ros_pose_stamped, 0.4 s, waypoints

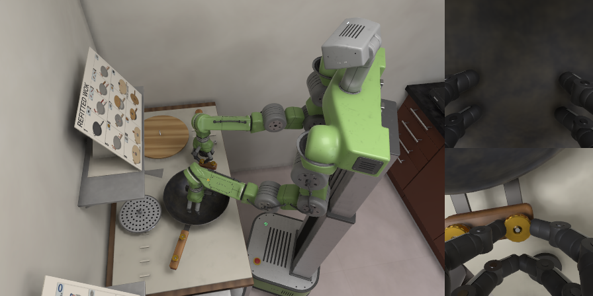R 529 -43 100, 0 0 -100, 100 -9 0, 17, tips 18 -17 145, 18 16 146, -18 5 145, -18 -5 145. L 488 171 30, 1 -1 -100, -3 100 -1, 70, tips 18 43 147, 18 -43 146, -18 -43 147, -18 43 146. Base. Camera 200 825 1327, 16 -61 -78, -96 -29 2
right_pose: {position: {x: 0.5287, y: -0.0435, z: 0.0999}, orientation: {x: 0.739, y: 0.674, z: 0.000, w: 0.002}}
right_gripper: {position: 0.0166}
right_thumb: {thumb_x: 0.0185, thumb_y: -0.0170, thumb_z: 0.1450}
right_index: {index_x: 0.0184, index_y: 0.0156, index_z: 0.1457}
right_middle: {middle_x: -0.0184, middle_y: 0.0046, middle_z: 0.1449}
right_ring: {ring_x: -0.0184, ring_y: -0.0048, ring_z: 0.1448}
left_pose: {position: {x: 0.4875, y: 0.1705, z: 0.0302}, orientation: {x: -0.014, y: 1.000, z: -0.003, w: 0.004}}
left_gripper: {position: 0.0705}
left_thumb: {thumb_x: 0.0184, thumb_y: 0.0432, thumb_z: 0.1466}
left_index: {index_x: 0.0184, index_y: -0.0433, index_z: 0.1464}
left_middle: {middle_x: -0.0184, middle_y: -0.0432, middle_z: 0.1465}
left_ring: {ring_x: -0.0184, ring_y: 0.0432, ring_z: 0.1461}
base: {forward: 0.0000, left: 0.0000, turn_left: 0.000}

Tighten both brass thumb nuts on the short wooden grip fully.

right_pose: {position: {x: 0.5262, y: -0.0424, z: 0.0992}, orientation: {x: 0.800, y: 0.599, z: -0.001, w: -0.001}}
right_gripper: {position: 0.0021}
right_thumb: {thumb_x: 0.0187, thumb_y: 0.0064, thumb_z: 0.1335}
right_index: {index_x: 0.0184, index_y: -0.0202, index_z: 0.1257}
right_middle: {middle_x: -0.0184, middle_y: -0.0280, middle_z: 0.1218}
right_ring: {ring_x: -0.0184, ring_y: 0.0280, ring_z: 0.1228}
left_pose: {position: {x: 0.4848, y: 0.1709, z: 0.0176}, orientation: {x: -0.022, y: 1.000, z: -0.001, w: -0.001}}
left_gripper: {position: 0.0687}
left_thumb: {thumb_x: 0.0184, thumb_y: 0.0426, thumb_z: 0.1466}
left_index: {index_x: 0.0184, index_y: -0.0418, index_z: 0.1480}
left_middle: {middle_x: -0.0184, middle_y: -0.0434, middle_z: 0.1466}
left_ring: {ring_x: -0.0184, ring_y: 0.0402, ring_z: 0.1468}
base: {forward: 0.0004, left: -0.0008, turn_left: 0.000}
